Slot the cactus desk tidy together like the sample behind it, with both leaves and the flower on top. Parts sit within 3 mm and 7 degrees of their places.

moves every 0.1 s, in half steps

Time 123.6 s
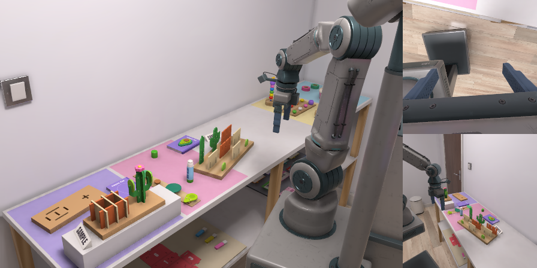C526 R574643556500600500546500589110e591550478

hold
B505500497
B517500491
B533499481
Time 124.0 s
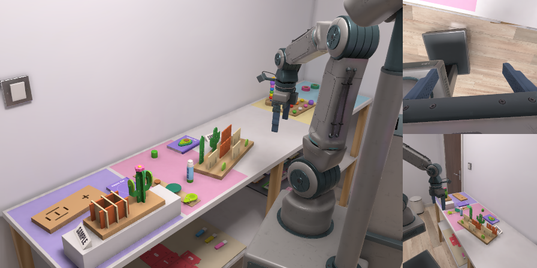C526 R572643558500600500547500588110e589550479

B547499472
B556498467
B559498468
B556498469
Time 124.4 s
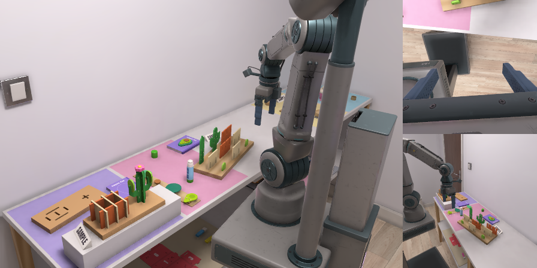C526 R561643570500600500554500584110e571550490

B546499476
B532499483
B515500493
hold
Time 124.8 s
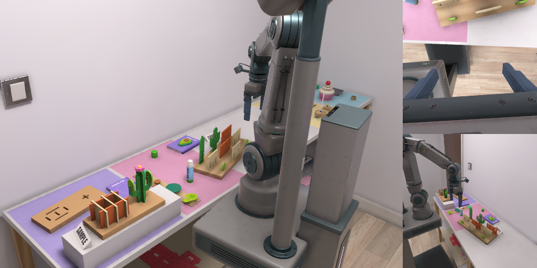C526 R554644579500600500558500581110e559550498

hold
hold
hold
hold
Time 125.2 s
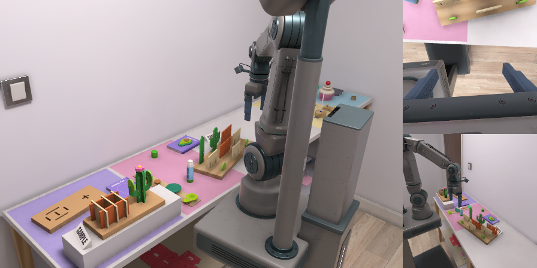C526 R554643578500600500558500582110e560550498

hold
R492496509500508500460
R484494518500518500460
R474498531500528500460
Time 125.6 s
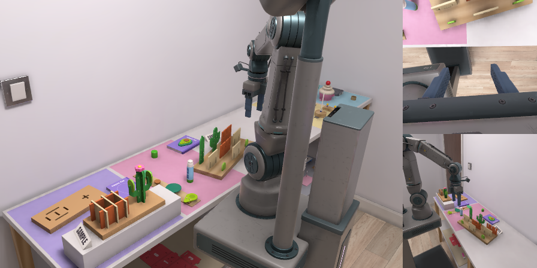C526 R552643580500600500564500577059e559550499

R467506538500534500460
R462512542500536500463
R463516541500536500500
R465518542500538500500
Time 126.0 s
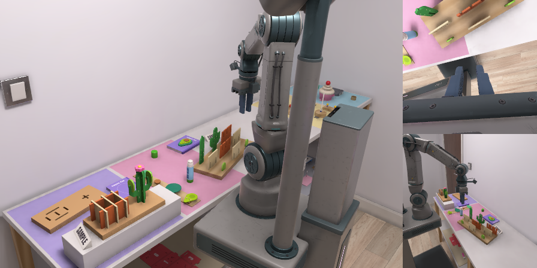C526 R545645589500600500581500558022e553550508

R465518542502538501500
R465520542502538501500
R466520540502538501500
R466522540499538502500
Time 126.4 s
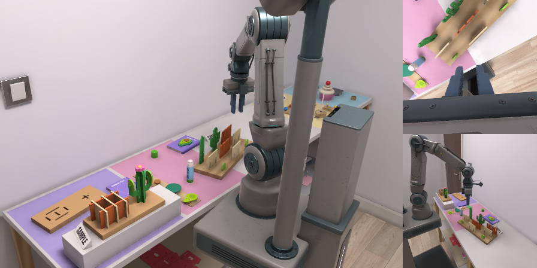C526 R538649597500600500594500534022e547551518

R465522542499536502500
R466524540500536500500
R467524538500538500500
R467524538500538500500
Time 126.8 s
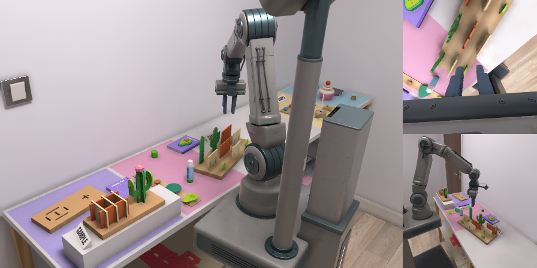C526 R531654605500600499600500508022e541554527

R466526540502536501500
R467528538502536501500
R468530537500538500500
R472534534500538500500
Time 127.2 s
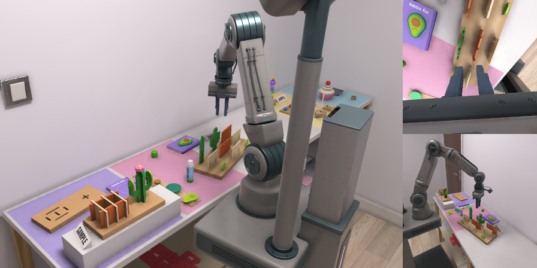C526 R524660613500600500598500482022e534558536

R473538533500536500500
R478544524500536500500
R484546518500536500500
R491544511500528500500
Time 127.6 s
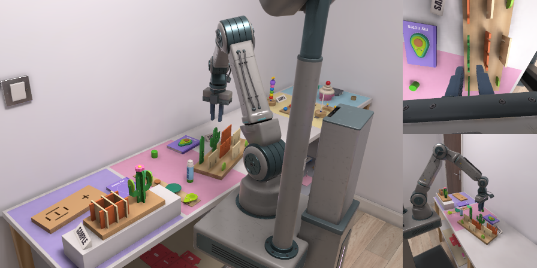C526 R520669618500600499591500458022e527563543

R497534505502518501500
R500520500502510501500
hold
hold
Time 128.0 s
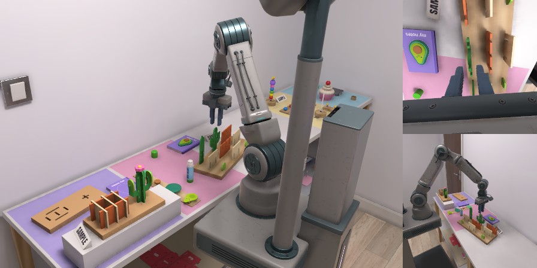C526 R520672618500600500588500452022e526565545

hold
R500512500
R499526502500498500500
R501538503
R501540503
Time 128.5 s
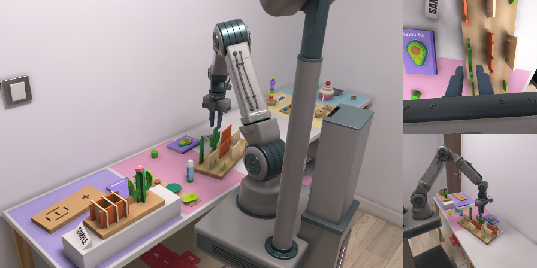C526 R520677619500600500588500453022e525566547

R503536499
R500532500
R500518500
R500508500
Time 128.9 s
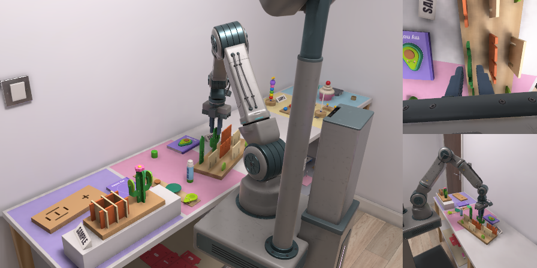C526 R520683619500600500588500453022e523569550

hold
R500500500500500500478
hold
hold
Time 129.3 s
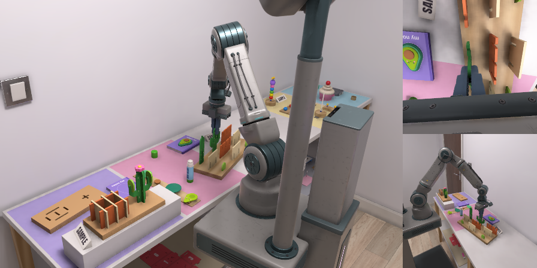C526 R520683619500600500588500453004e523569551

hold
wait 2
R496474495
R486450489
R459440468500502500500
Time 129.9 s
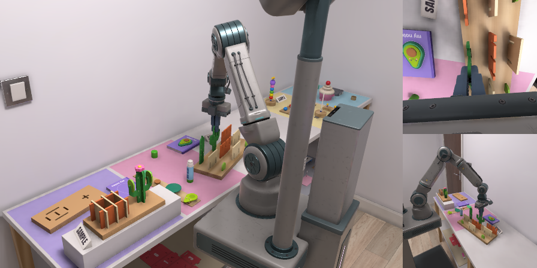C526 R520680618500600500588500453004e524567547

R434452448
R414466433
R408478427500502500500
R408486427500504500500
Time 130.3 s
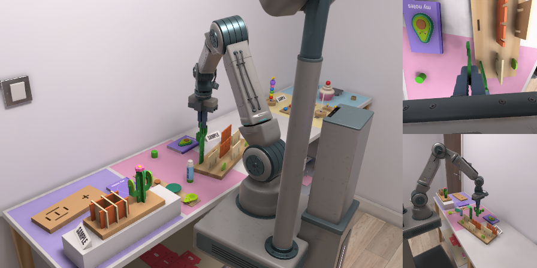C526 R506671608500600500588500452004e522562536

R408490427
R407492429497502501500
R407494429497502501500
R407496429500504500500
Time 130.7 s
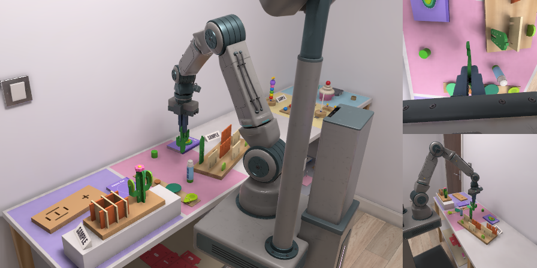C526 R485669591500600500586500450004e518560527

R408496427
R408498427500502500500
R407500429499502502500
R407500429499502502500
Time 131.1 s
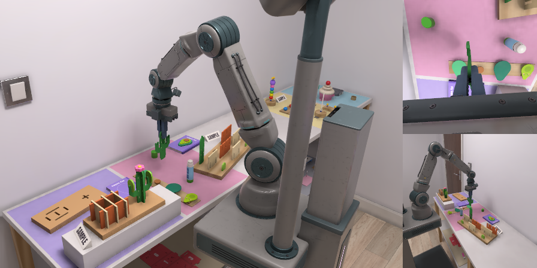C526 R466669577500600500585500448004e513561521

R408500427500504500500
R408500427
R408502427500502500500
R407502429499502502500
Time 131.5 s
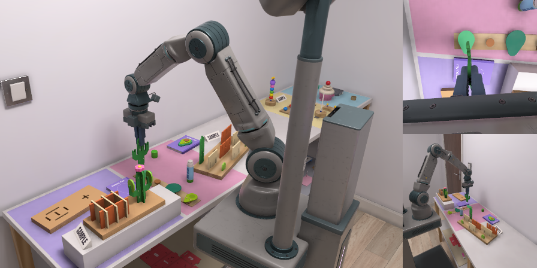C526 R447669562500600501584500446004e505563515

R407504429
R408506427499502502500
R408508427500504500500
R408508427
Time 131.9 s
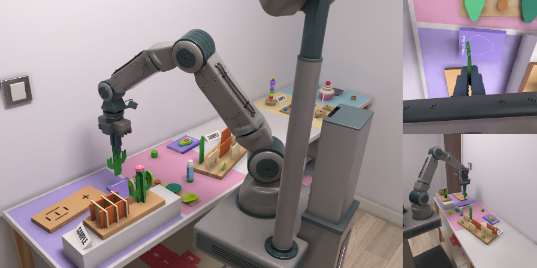C526 R428670548500600500583500444004e496569510

R407512429500502500500
R411518431499502502500
R418526435499504502500
R439536453
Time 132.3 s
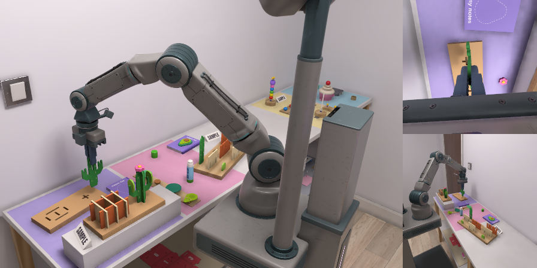C526 R412673535500600500582500443004e485578505

R464540471
R485528491
hold
hold
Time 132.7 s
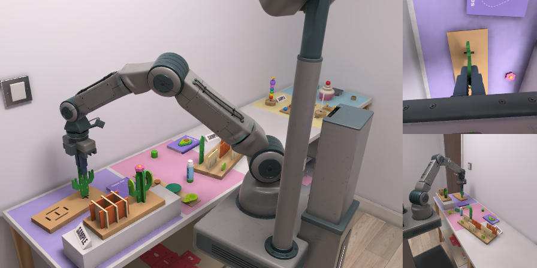C526 R405679530500600500582500442004e481583504

hold
hold
R501502503
R500506504
R498508503
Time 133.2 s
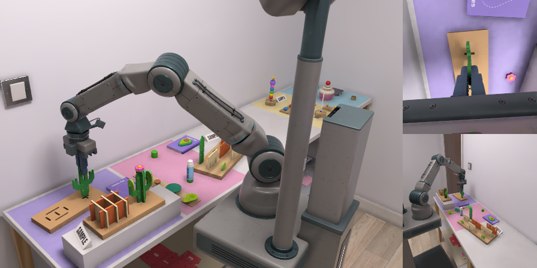C526 R405680530500600500582500442004e480583504

R498508503
R499508502
R502510501
R502510501
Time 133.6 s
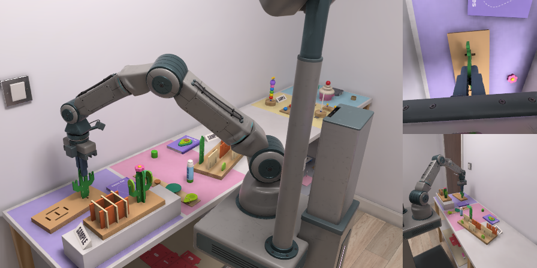C526 R405682531500600500582500442004e480584504

R500510500
R500508500
R500508500
hold
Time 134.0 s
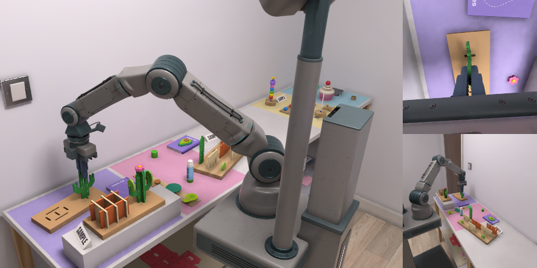C526 R405683531500600500582500442004e479585504

hold
R500502500500500500510
hold
hold
hold
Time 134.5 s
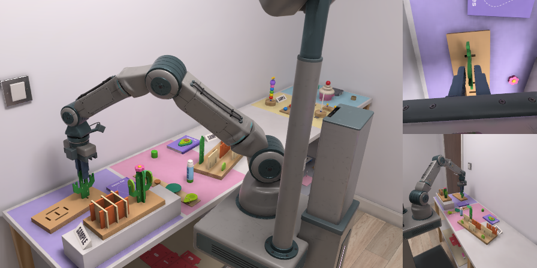C526 R405684531500600500582500442014e479585504

hold
hold
hold
hold
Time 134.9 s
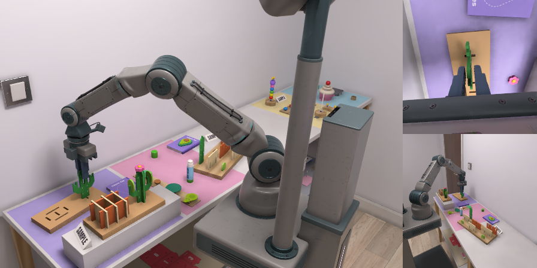C526 R405684531500600500582500442014e479585504

hold
R500496500
R500474500
R505450503500500500508
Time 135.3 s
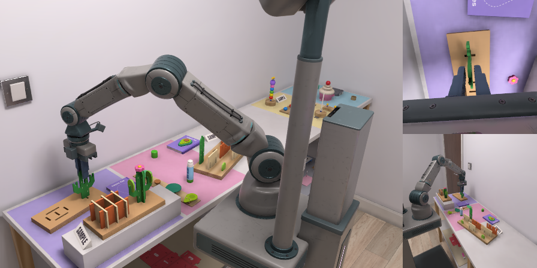C526 R405682531500600500582500442014e480584504

R526438523
R552442546
R572460566500498500500
R581476571
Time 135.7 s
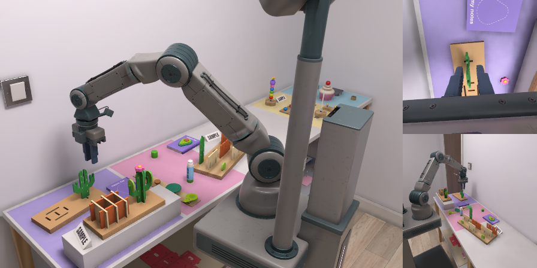C526 R412672537499600500582501442022e488575507

R583490575
R585496576499498497500
R587498577499496497500
R585500576
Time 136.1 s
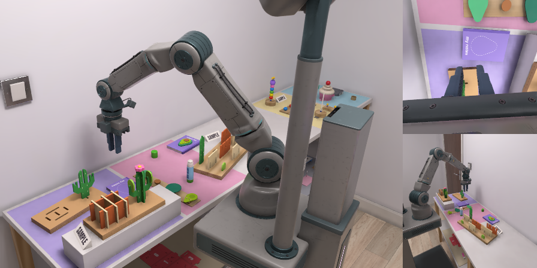C526 R431670554500600500583500444022e497569513

R585500576500498500500
R585502576
R585504576500498500500
R585504576
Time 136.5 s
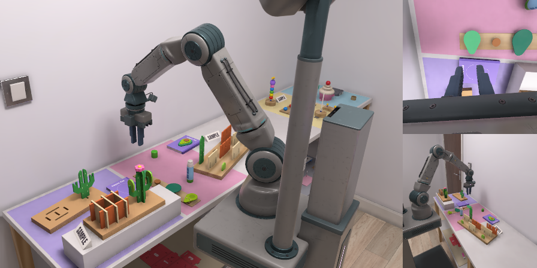C526 R448670569500600499584500445022e504565519

R585506576501498498500
R585506576501498498500
R584506577500496500500
R584506577
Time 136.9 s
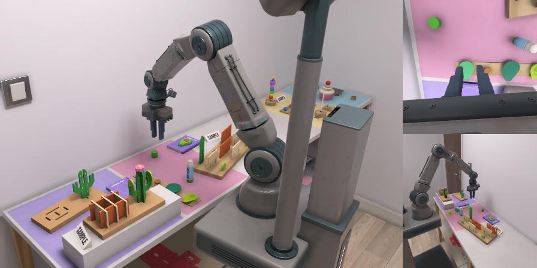C526 R463671582500600500585500447022e510564526

R585508576500498500500
R586508574
R585508576501498498500
R585508576
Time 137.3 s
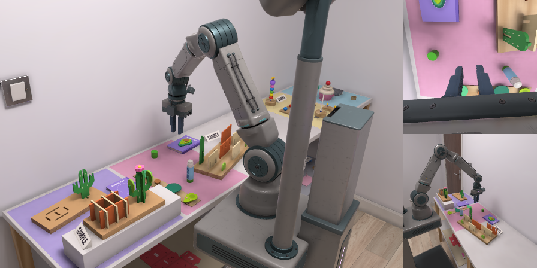C526 R483673599500600499585500448022e514564534

R583510575500498500500
R583510575502498501500
R585510576
R585510576501498498500
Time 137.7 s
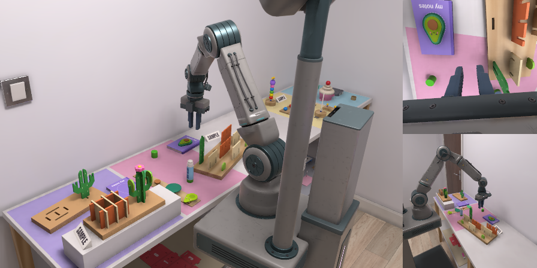C526 R500675615500600500586500449022e518567544

R585512576501496498500
R584512577
R585514576500498500500
R583516575500498500500
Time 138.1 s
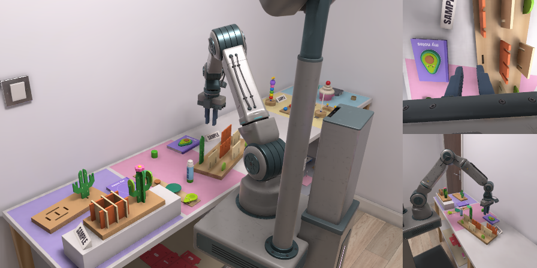C526 R518677630500600500587500451022e523572555

R582522574
R576526568502498501500
R557534549
R533536530
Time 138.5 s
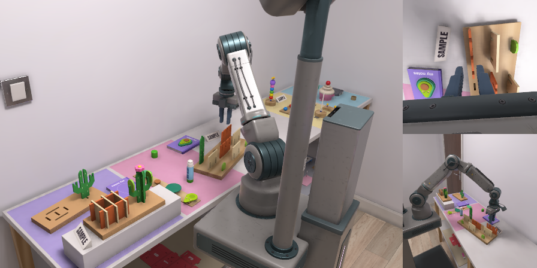C526 R533683643500600500588500452022e529580567

R513524513
R502510504
hold
hold
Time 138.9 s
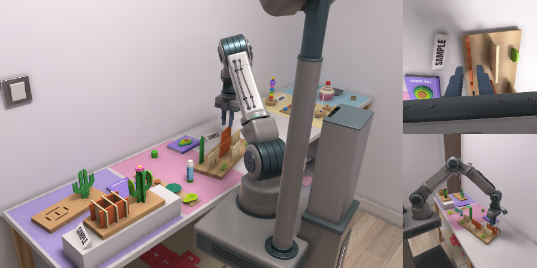C526 R534686645500600500588500452022e530582569

hold
R501516498
R501534498
R501546498
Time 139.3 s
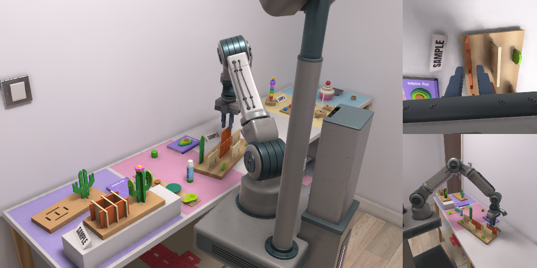C526 R534689645500600500588500452022e529583570

R500542500
R500524500
hold
R500500500
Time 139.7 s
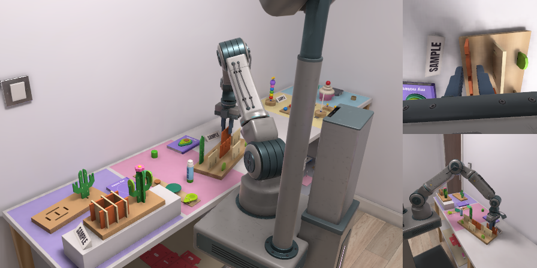C526 R534695645500600500588500452022e529586572

R500500500500500500478
hold
hold
R500498500
